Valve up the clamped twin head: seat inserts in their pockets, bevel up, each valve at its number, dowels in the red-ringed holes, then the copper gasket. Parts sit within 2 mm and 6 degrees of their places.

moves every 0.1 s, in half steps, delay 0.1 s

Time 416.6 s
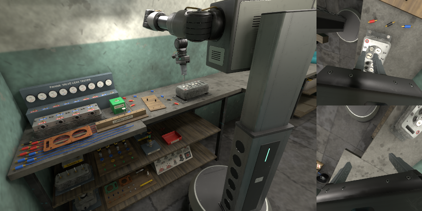C527 R644563558500600500403500524110e697465547 L545586540509598484452518586023e495495515

L588508570499500499500e609504542
L572522552499500499500
L549530533
L524530515
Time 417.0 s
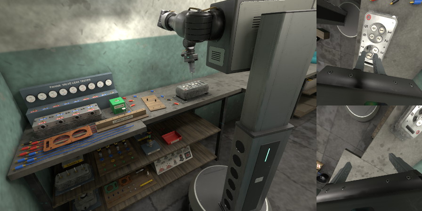C527 R644563558500600500403500524110e697465547 L562587553510598482452521585023e516496524

L507520504
L499510499
hold
hold
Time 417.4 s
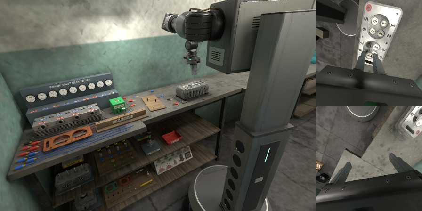C527 R644563558500600500403500524110e697465547 L566592555511598482452521585023e520500526

L501500499
hold
L500506497
L501514496
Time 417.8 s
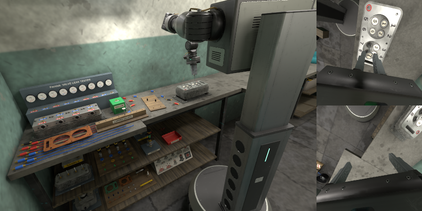C527 R644563558500600500403500524110e697465547 L566592555510598482452521585023e520500526

L503528494
L504538493
L505538491
L503528494501500501500
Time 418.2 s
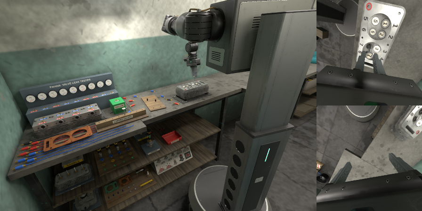C527 R644563558500600500403500524110e697465547 L566597554510598482452521585023e520504526

L501518496
L500514497
L501510499
hold
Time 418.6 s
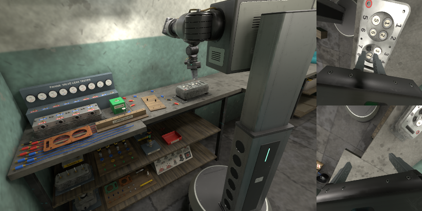C527 R644563558500600500403500524110e697465547 L567601553510598482452520585023e521507526

hold
hold
L501512496
L503524494
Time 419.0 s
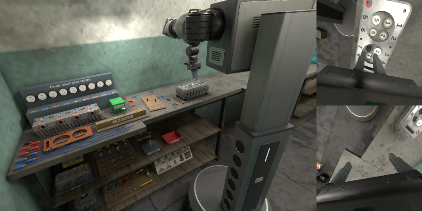C527 R644563558500600500403500524110e697465547 L567602553510598482452520585023e521507526

L504540490
L505544491
L504536493
L504522496500500500510
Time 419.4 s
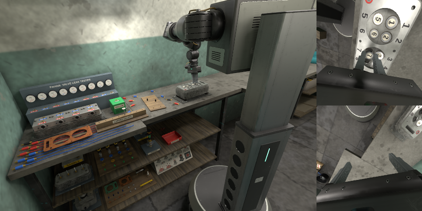C527 R644563558500600500403500524110e697465547 L568610552510598482452520585023e522512526

L501510499500500500505
hold
hold
L499498499
